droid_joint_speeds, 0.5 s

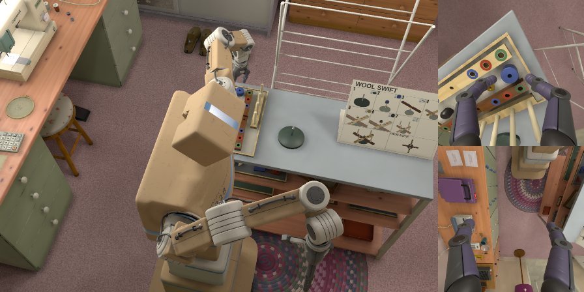R joints 155 4 -145 71 -84 72 36, 390 -242 554, 3 0 -100, 0 100 0, 126, tips 0 -74 146, 0 74 147. L joints 106 110 -147 60 -50 15 -72, 9 722 65, 0 0 -100, 50 86 0, 51, tips 0 34 146, 0 -34 146. Torso joints 612. Base. Camera 246 -703 1793, -12 52 -84, 97 23 0

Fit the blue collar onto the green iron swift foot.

[0.00, -0.01, -0.01, -0.01, 0.00, 0.01, -0.01, 0.00, 0.000, 0.000, 0.000, 0.000, 0.000, 0.000, 1.09, 0.31, -0.02, -0.55, -0.55, -0.67, -0.79, 0.59, 0.000, 0.000, 0.000, 0.000, 0.000, 0.000, -0.001, 0.000, 0.000, 0.000]
